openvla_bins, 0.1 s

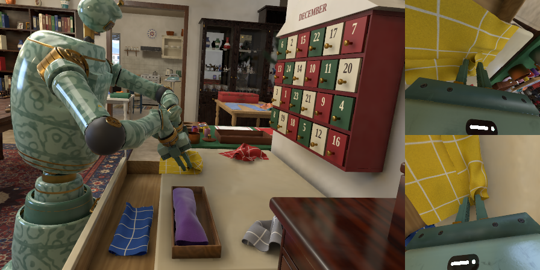R -59 114 1065, 42 77 47, 90 -41 -13, 14. L -87 68 1252, 18 76 62, -20 -59 78, 20. Base. Camera 1118, 6 -98 -21

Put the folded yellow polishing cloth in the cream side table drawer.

128 128 128 128 128 128 33 128 128 128 128 128 128 46 128 128 128
